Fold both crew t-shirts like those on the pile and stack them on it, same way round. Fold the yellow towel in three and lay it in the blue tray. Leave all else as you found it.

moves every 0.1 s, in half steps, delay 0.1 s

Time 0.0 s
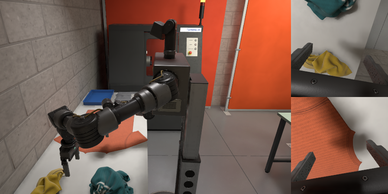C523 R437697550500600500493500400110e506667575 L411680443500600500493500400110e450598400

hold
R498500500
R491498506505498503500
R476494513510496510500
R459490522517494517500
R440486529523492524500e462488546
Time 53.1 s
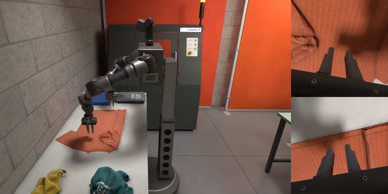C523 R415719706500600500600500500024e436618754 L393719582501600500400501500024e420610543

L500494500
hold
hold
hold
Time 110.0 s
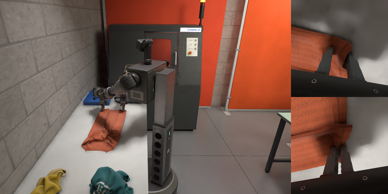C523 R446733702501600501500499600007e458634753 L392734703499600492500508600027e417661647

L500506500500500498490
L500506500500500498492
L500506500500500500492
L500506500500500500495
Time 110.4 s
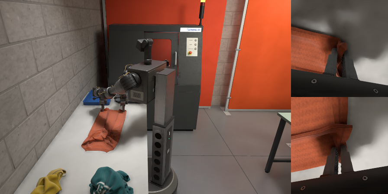C523 R446733702500600501500499600007e458634753 L392734703500600491500509600010e416661647

L500506500500500500495
L500506500500500500495
hold
hold
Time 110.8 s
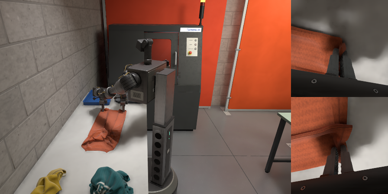C523 R446733702500600501500499600007e458634753 L392733703500600491500509600006e416661647

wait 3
Le496494501
Le489476508
Le486462515
Le487456519
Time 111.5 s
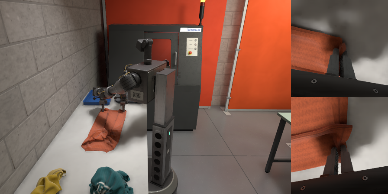C523 R446733702500600501500499600007e458634753 L392734703499600491500509600006e416659647

Le494454523
Le500456524
Le507458527
Le514462530
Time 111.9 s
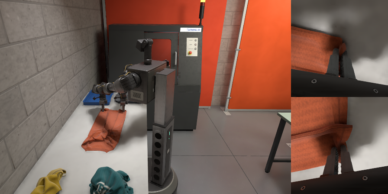C523 R446733702500600501500499600007e458634753 L392734703499600491500509600006e414650652

Le520464533
R501496504 L496498503504500499500e512478518
R499484506504500501500 L497484505508500499500e486498488
R500470508506500501500 L499470504510498500500e458516459
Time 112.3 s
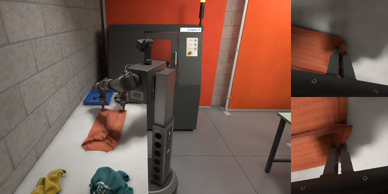C523 R446733702501600501500499600007e458634753 L392733704500600492500508600006e417643657

R497458507508500500500 L499454506514498499500e442504450
R500452508510500500500 L501448504514500499490e440488450
R500440512514500499500e473430477 L503438507516500497500e438470451
R501432516516500499500e469410467 L504428511520500498500e435468449
